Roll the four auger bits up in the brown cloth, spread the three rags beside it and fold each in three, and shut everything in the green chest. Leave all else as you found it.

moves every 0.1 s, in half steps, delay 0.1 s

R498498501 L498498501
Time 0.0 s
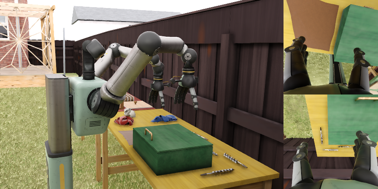C511 R564575574499600499457500590126t500425645i523574647m500574647r477574647e513503518 L533597678500600500541500409126t500576645i523426647m500426647r477426647e460512698

R498494501 L498494501
R496480499e503482503 L498480499e504484499
R496462499e503464503 L496462499e504466499
R496450499e502454506 L496450499e503456497
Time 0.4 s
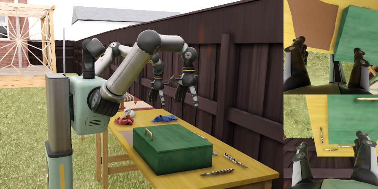C511 R564571574499600499457500590126t500425645i523574647m500574647r477574647e513499518 L534593678500600500541500409126t500576645i523426647m500426647r477426647e460508698

R496448501e500454508 L496448501e503456495
R498452501e502456508 L498452501e503458497
R498456501e503458505 L498456501e503460497
R498462501e505462503 L498464501e506462500
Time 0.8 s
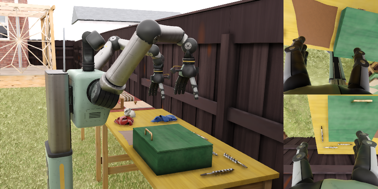C511 R564561574499600499457500590126t500425645i523574647m500574647r477574647e513489518 L533582678500600500541500409126t500576645i523426647m500426647r477426647e460499698

R498476501e508470500 L498476499e507472502
hold
hold
hold
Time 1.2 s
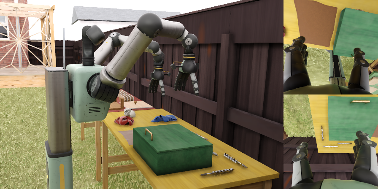C511 R564558574499600499457500590126t500425645i523574647m500574647r477574647e514485518 L533580678500600500541500409126t500576645i523426647m500426647r477426647e460495698

hold
R496496499 L496498501
hold
R497496497
R500494492502504499500
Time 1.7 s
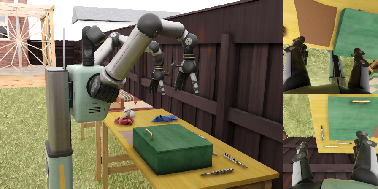C511 R564558574499600499457500590126t500425645i523574647m500574647r477574647e513485518 L533579678500600500541500409126t500576645i523426647m500426647r477426647e460495698

R504490484504506499500
R507486478506508498500
R507484471508508498500e488500478
R508482467508510498500e485500475
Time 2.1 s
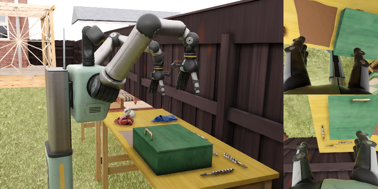C511 R565556571500600503462497592126t500425645i523574647m500574647r477574647e511486513 L533579678500600500541500409126t500576645i523426647m500426647r477426647e460495699

R508480461510514497500e484504469
R509480454512516499500e482508463
R509478448514516498500e481512458
R510480444516516498500e478514456
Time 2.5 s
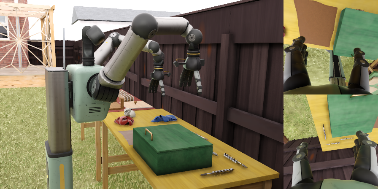C511 R568552562502599511471490595126t500425645i523574647m500574647r477574647e507487504 L533579678500600500541500409126t500576645i523426647m500426647r477426647e460495699

R509482440518518499500e477518452
R507484438518520499500e477522450
R506486436521520501500e478526448
R504490435523518500500e477534444
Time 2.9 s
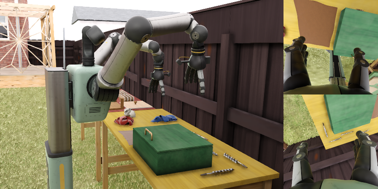C511 R570548549505597525485476596126t500425645i523574647m500574647r477574647e501493492 L533579678500600500541500409126t500576645i523426647m500426647r477426647e460495698

R502498437525518502500e477540444
R501504440526518504500e480546445
R502508444528516505500e482552447
R501516450530514505500e485558450
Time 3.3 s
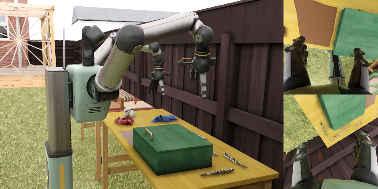C511 R572548535508590543498457590126t500425645i523574647m500574647r477574647e495503479 L533579678500600500541500409126t500576645i523426647m500426647r477426647e460495699

R501522458531512506500e490564453
R502528467533510508500e497572455
R502532477533508508500e503574462
R505538488533506508500e508578469
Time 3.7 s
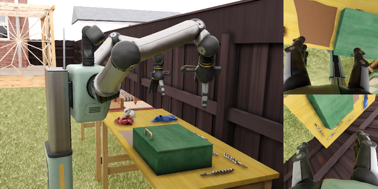C511 R573554527508577563508436577126t500425645i523574647m500574647r477574647e493519469 L533579678500600500541500409126t500576645i523426647m500426647r477426647e460495699

R507542502532502510500e517578477
R508546516530498511500
R511550528527496509500
R514558540525494510500e539578500
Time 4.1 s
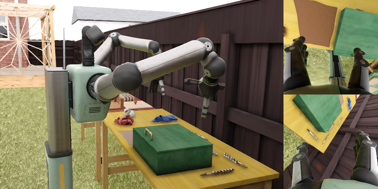C511 R575563528503560580514421559126t500425645i523574647m500574647r477574647e498537465 L533579678500600500541500409126t500576645i523426647m500426647r477426647e460495699

R513564550521492511500e548576510
R514568560515490511500e553566519
R513574573509488510500e557562528
R509576580502488508500e560554532
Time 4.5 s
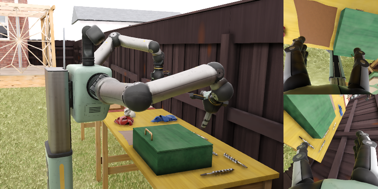C511 R579577540493548587518414548126t500425645i523574647m500574647r477574647e509551468 L533579678500600500541500409126t500576645i523426647m500426647r477426647e460495699

R505568583497486505500e562540538
R501564584495482505500e565526549
R500556587492482502500e565518551
R498552585487482499500e562508554
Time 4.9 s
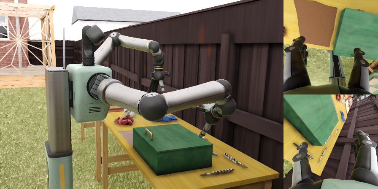C511 R581593558480549585516416552126t500425645i523574647m500574647r477574647e522558478 L533580678500600500541500409126t500576645i523426647m500426647r477426647e460495699

R493552583485480498500e561498559
R494542574484482496500e556490558
R495538567480482493500e555478560
R496532557477482490500e547468562
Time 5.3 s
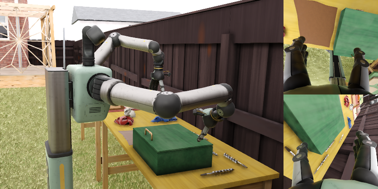C511 R580604575469558576506422562126t500425645i523574647m500574647r477574647e534555490 L534579678500600500541500409126t500576645i523426647m500426647r477426647e460495699

R498526548476482488500e545464561
R501522537476484488500e537462563
R509518525473486484500e532454558
R512510515473486482500e526446559
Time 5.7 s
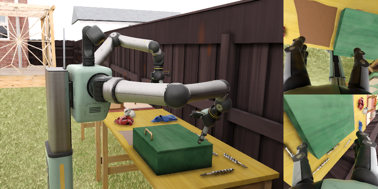C511 R581610584466573559491435575126t500425645i523574647m500574647r477574647e542547502 L533579678500600500541500409126t500576645i523426647m500426647r477426647e460495699

R516504506473488482500e520446555
R520498497473490482500e516446552
R526496487475492482500e511450549
R528490482475494482500e505450544
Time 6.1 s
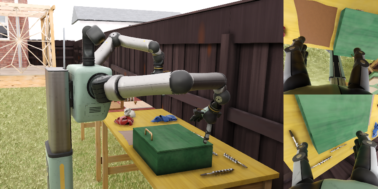C511 R586612584472587541477453585126t500425645i523574647m500574647r477574647e545535512 L533579678500600500541500409126t500576645i523426647m500426647r477426647e460495699

R531484475474494480500e500446541
R529480470477496481500e497448538
R529476468477498483500e495454535
R526474466477498483500e494460531
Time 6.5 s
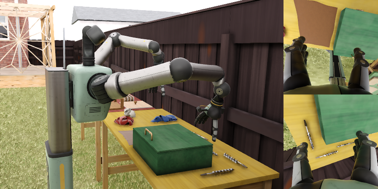C511 R593609577483596523468472591126t500425645i523574647m500574647r477574647e544524518 L533579678500600500541500409126t500576645i523426647m500426647r477426647e460495699

R524474465479500485500e494464526
R522474465482500486500e494466524
R521476468484500488500e493472522
R515476471487500491500e495478520
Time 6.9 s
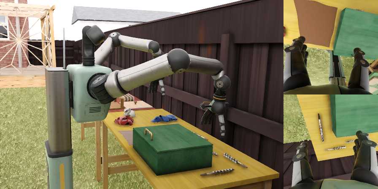C511 R599604569493599509466489593126t500425645i523574647m500574647r477574647e542517522 L533579678500600500541500409126t500576645i523426647m500426647r477426647e460495699

R512478474488500493500e494480518
R509482479490500492500e496484518
R507486486492502494500e497490513
R504490491
